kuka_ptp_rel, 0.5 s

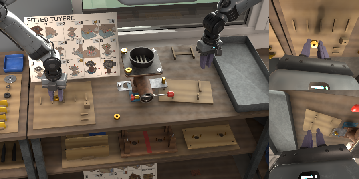R joints 17 68 -94 125 -24 -54 97, 98 -271 998, 0 0 -100, -24 97 0, 18. L joints -10 61 -64 95 -15 -34 -106, 108 369 872, 0 0 -100, -22 -98 0, 27. Torso joints 736. Base. Camera -1114 289 2075, 71 -15 -69, -17 -98 4

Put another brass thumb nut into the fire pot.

R: PTP_REL {A1 0.00, A2 0.05, A3 -0.01, A4 0.02, A5 0.01, A6 0.01, A7 -0.02}
L: PTP_REL {A1 0.89, A2 1.63, A3 6.85, A4 18.05, A5 -16.06, A6 -14.21, A7 25.97}
L: GRIP(0.9)
